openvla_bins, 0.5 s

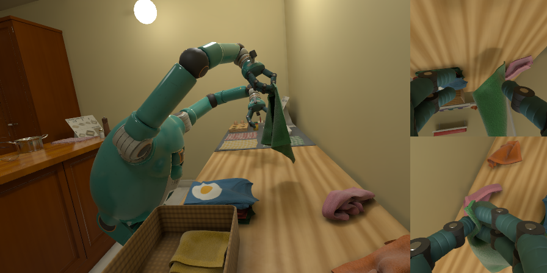R 233 -175 794, 44 74 -51, -89 42 -16, 0, tips 0 -12 145, 12 4 147, -12 3 147. L 271 -68 1084, 4 82 -57, 93 -23 -28, 50, tips 0 34 145, 12 -33 147, -12 -33 147. Base. Camera 1156, -12 -98 -18

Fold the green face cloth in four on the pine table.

132 132 124 80 123 149 0 128 128 128 128 128 128 128 128 128 128 128 128 128 128 128 101 128 128 128 128 128 128 128 128 128 128 128 128
